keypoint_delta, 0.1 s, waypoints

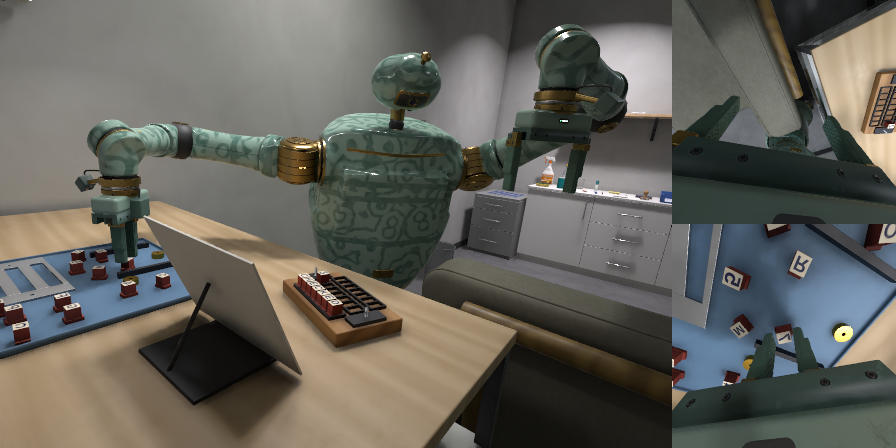R -396 262 700, 0 100 1, 4 -1 100, 25. L 359 69 645, 0 100 0, -98 0 -19, 110. Base. Camera 301, 2 24 97, 100 -6 0

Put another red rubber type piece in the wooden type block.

R500507500499500499500500499 L500500500 B499500500
